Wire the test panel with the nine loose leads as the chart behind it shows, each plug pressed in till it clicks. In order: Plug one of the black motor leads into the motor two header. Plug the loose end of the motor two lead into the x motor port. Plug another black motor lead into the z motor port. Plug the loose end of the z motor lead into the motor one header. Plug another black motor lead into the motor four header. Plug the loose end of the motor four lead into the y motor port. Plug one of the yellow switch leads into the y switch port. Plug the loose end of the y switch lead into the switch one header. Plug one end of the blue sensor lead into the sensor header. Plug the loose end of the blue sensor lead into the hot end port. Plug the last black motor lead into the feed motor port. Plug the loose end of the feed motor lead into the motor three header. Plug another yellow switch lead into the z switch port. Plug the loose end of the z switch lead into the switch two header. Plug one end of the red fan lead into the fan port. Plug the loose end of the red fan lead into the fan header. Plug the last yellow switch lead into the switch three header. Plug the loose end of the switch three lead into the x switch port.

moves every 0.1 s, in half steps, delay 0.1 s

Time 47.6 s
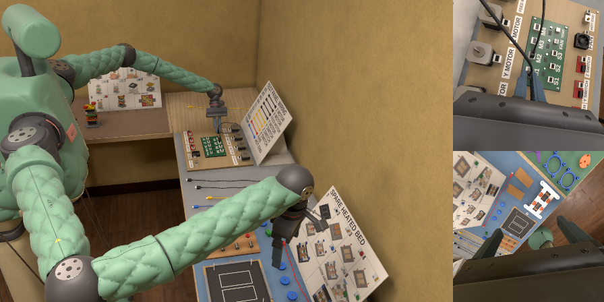C534 R539706441500600500451500413110e428665379 L491798732510582443402500482008e373696743

hold
hold
hold
hold
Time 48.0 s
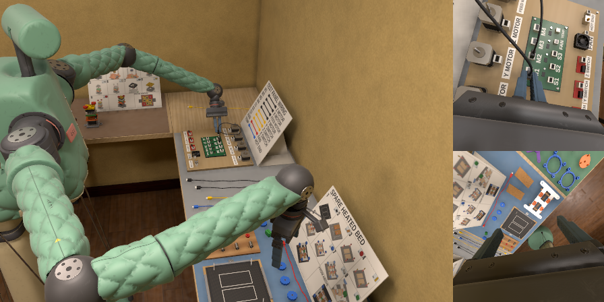C534 R539706441500600500451500413110e428665379 L492798732510582443402500482008e373696743

L498500485484498496500
L500504472471498494500
L498512478478500494500
L499512491492500498500
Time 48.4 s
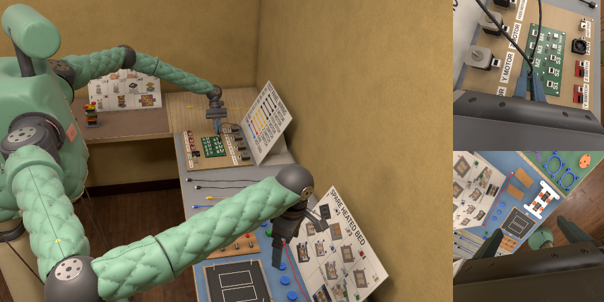C534 R539706441500600500451500413110e428665379 L492799729512575435402500482008e373699743

L497512499
L497508499e523508491
L502506499
L502506499
